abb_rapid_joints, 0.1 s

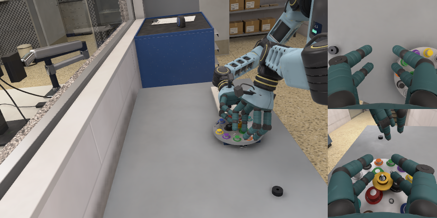R joints 10 40 -39 104 110 -57 6, 357 -11 76, -9 96 -27, 100 9 0, 30, tips 19 -23 131, 19 23 131, -19 23 131, -19 -23 131. L joints 87 39 -108 135 -126 90 33, 367 123 100, 36 15 -92, 38 -92 0, 34, tips 18 25 131, 19 -25 131, -19 -25 131, -19 25 131. Torso joints 658. Base. Camera 540 767 531, 7 -88 -46, -99 -2 -11
T_ROB_R: MoveAbsJ [9.9,39.8,-39.1,104.1,110.4,-56.8,5.8], vmax, fine, tool0;
T_ROB_R: g_MoveTo 29.6;
T_ROB_R: Set_thumb [18.6,-22.9,131.3];
T_ROB_R: Set_index [18.6,22.9,131.3];
T_ROB_R: Set_middle [-18.6,23.3,130.9];
T_ROB_R: Set_ring [-18.6,-23.4,131.2];
T_ROB_L: MoveAbsJ [86.7,39.1,-107.8,135.2,-126.1,90.2,32.7], vmax, fine, tool0;
T_ROB_L: g_MoveTo 33.8;
T_ROB_L: Set_thumb [18.5,24.7,131.0];
T_ROB_L: Set_index [18.6,-25.3,131.1];
T_ROB_L: Set_middle [-18.6,-25.0,131.2];
T_ROB_L: Set_ring [-18.6,25.4,131.2];
Set_torso [657.7];
Set_base [0.0,0.0,0.0];

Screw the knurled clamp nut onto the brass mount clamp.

T_ROB_R: MoveAbsJ [6.3,46.0,-35.8,110.2,113.8,-56.6,5.8], vmax, fine, tool0;
T_ROB_R: g_MoveTo 29.3;
T_ROB_R: Set_thumb [18.6,-22.6,131.5];
T_ROB_R: Set_index [18.6,22.6,131.3];
T_ROB_R: Set_middle [-18.6,23.2,130.8];
T_ROB_R: Set_ring [-18.6,-23.0,131.1];
T_ROB_L: MoveAbsJ [85.6,45.2,-106.3,135.2,-120.9,88.1,33.1], vmax, fine, tool0;
T_ROB_L: Set_thumb [18.5,24.8,131.0];
T_ROB_L: Set_index [18.6,-24.8,131.1];
T_ROB_L: Set_middle [-18.6,-24.8,131.2];
T_ROB_L: Set_ring [-18.6,25.6,131.2];
Set_base [-0.1,0.0,0.0];
